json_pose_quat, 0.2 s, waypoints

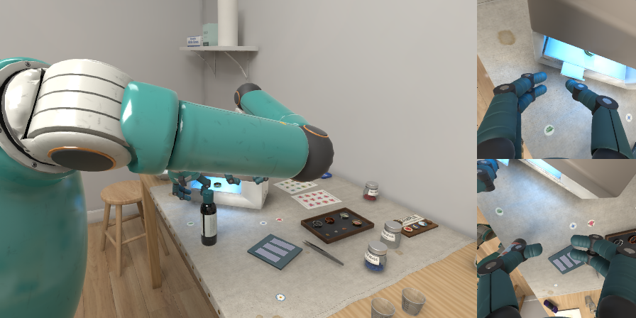R 514 -268 887, 0 0 -100, 61 -79 0, 39, tips 0 -29 130, 12 27 131, -12 27 131. L 535 -92 815, 55 2 -83, 31 -93 19, 29, tips 0 23 146, 12 -23 147, -12 -23 147. Base. Camera -203 -515 1226, 88 34 -33, 36 -93 1
{"right": {"position": [0.514, -0.268, 0.887], "rotation": [0.001, 0.947, 0.322, -0.001], "gripper": 0.039, "thumb": [0.000, -0.029, 0.130], "index": [0.012, 0.027, 0.131], "middle": [-0.012, 0.027, 0.131]}, "left": {"position": [0.535, -0.092, 0.815], "rotation": [0.046, 0.940, 0.181, 0.286], "gripper": 0.029, "thumb": [0.000, 0.023, 0.146], "index": [0.012, -0.023, 0.147], "middle": [-0.012, -0.023, 0.147]}, "base": [0.000, 0.000, 0.000]}

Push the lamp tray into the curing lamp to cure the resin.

{"right": {"index": [0.012, 0.028, 0.131]}, "left": {"position": [0.529, -0.092, 0.821], "rotation": [0.045, 0.939, 0.183, 0.288], "gripper": 0.030, "thumb": [0.000, 0.024, 0.146], "index": [0.012, -0.023, 0.146], "middle": [-0.012, -0.023, 0.146]}}
